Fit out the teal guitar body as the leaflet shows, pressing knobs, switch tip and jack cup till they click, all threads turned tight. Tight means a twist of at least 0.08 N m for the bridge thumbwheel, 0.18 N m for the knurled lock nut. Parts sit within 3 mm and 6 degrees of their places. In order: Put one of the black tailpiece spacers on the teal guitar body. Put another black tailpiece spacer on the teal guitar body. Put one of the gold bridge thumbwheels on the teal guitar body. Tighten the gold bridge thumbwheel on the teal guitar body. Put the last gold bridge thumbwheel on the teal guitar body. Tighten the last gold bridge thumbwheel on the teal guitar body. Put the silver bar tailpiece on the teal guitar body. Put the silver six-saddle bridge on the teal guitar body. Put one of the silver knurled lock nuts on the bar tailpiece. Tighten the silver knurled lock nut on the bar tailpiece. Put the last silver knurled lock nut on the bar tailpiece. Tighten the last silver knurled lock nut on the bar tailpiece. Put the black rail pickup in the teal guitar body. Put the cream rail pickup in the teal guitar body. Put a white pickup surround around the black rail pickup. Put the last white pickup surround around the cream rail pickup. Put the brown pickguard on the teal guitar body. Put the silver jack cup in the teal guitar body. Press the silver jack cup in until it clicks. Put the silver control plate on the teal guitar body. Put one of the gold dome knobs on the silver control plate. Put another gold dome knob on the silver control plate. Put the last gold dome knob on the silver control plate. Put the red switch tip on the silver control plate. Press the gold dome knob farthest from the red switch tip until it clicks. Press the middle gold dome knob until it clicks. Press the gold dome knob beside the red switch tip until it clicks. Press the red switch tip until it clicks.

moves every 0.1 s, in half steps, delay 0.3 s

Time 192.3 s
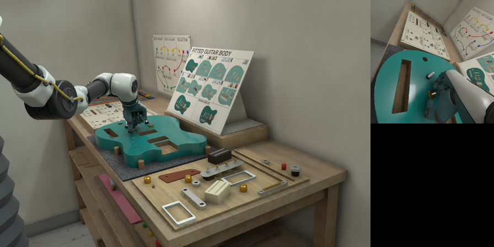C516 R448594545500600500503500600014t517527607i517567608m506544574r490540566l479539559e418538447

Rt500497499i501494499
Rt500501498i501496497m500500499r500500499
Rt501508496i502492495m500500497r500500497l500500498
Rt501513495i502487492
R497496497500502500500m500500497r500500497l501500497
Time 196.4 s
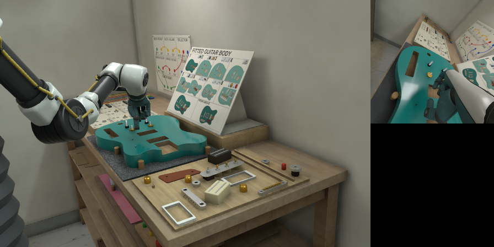C516 R455585527500600501485500599014t517526607i518568608m506544574r490540566l478539559e428548431

Rt501490511i500512513m499503518
Rt500477517i501527517m499522541
Rt500468514i504529512m500545545
Rt498472505i505521503m501554531
Rt497484499i505511498m501540510
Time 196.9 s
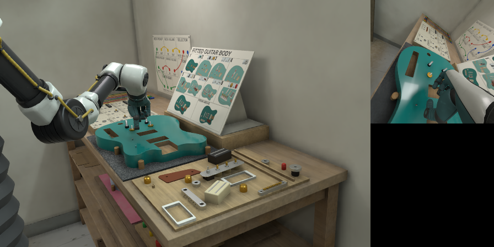C516 R455585527500600500485500599024t518520614i517576618m505544586r490540566l478539559e428548431

Rm501523501
Rt499498499
hold
hold
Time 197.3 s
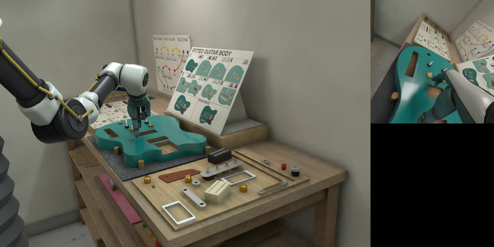C516 R455585527500600500485500599096t516489623i522601626m506600625r490540566l478539559e428548431

hold
hold
B502500498
B509502492
